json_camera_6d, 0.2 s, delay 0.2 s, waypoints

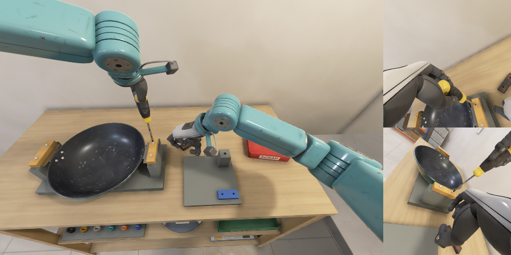R -23 79 529, 0 70 71, -90 -31 31, 23, tips 16 21 106, 17 73 108, 6 44 74. L -144 -66 456, 0 70 71, 40 66 -64, 22, tips 16 -26 124, 24 -64 126, 6 -63 125. Base. Head -3 46. Camera 576, 0 -70 -72
{"right": {"position": [-0.023, 0.079, 0.529], "rotation": [-0.436, 0.643, -0.630, -0.900, -0.311, 0.306], "gripper": 0.023, "thumb": [0.016, 0.021, 0.106], "index": [0.017, 0.073, 0.108], "middle": [0.006, 0.044, 0.074]}, "left": {"position": [-0.144, -0.066, 0.456], "rotation": [0.919, -0.282, 0.277, 0.395, 0.656, -0.642], "gripper": 0.022, "thumb": [0.016, -0.026, 0.124], "index": [0.024, -0.064, 0.126], "middle": [0.006, -0.063, 0.125]}, "base": [0.000, 0.000, 0.000], "head": [-0.051, 0.798]}

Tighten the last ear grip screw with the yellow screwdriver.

{"right": {"position": [-0.024, 0.078, 0.530], "rotation": [-0.433, 0.642, -0.633, -0.901, -0.312, 0.301], "gripper": 0.023, "thumb": [0.016, 0.020, 0.107], "index": [0.017, 0.074, 0.108], "middle": [0.006, 0.044, 0.074]}, "left": {"position": [-0.141, -0.064, 0.457], "rotation": [0.894, 0.323, -0.311, -0.448, 0.638, -0.626], "gripper": 0.008, "thumb": [0.018, -0.050, 0.117], "index": [0.022, -0.050, 0.121], "middle": [0.006, -0.053, 0.121]}, "base": [0.000, -0.001, 0.000], "head": [-0.062, 0.797]}
